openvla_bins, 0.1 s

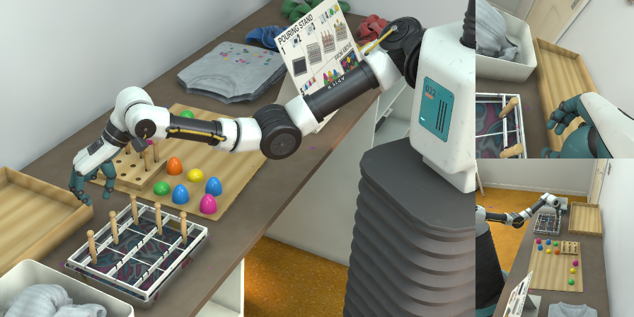R -310 82 1471, -2 83 56, -93 20 -32, 25, tips 15 27 124, 24 67 125, 6 67 125, -10 40 65, -22 39 59. Base. Camera 1025, 0 -83 -56

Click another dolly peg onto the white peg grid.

132 119 144 128 128 128 66 128 128 128 128 128 128 128 128 128 128 128 128 128 128 128 128 128 128
